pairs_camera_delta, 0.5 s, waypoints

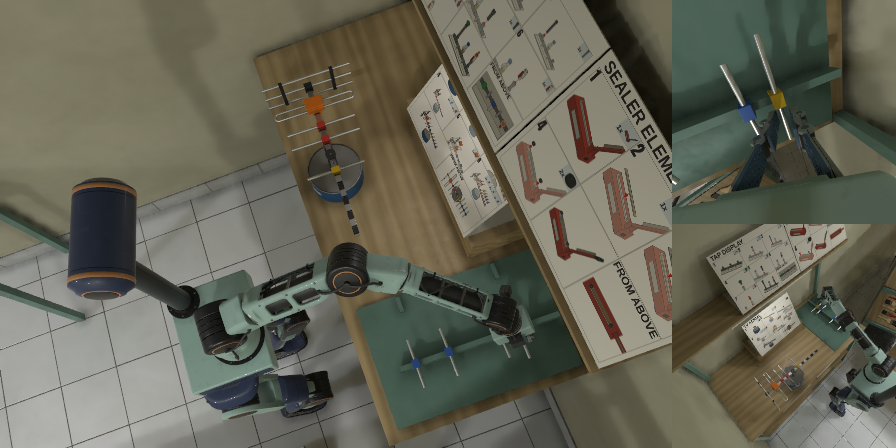R 480 296 1645, 42 36 84, 88 -40 -27, 21. Base. Camera 1782, -11 -31 -94

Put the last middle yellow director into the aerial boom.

position x=+0 y=+0 z=+0 grip=-20 | base forward=+0 left=+0 turn_left=+0.0
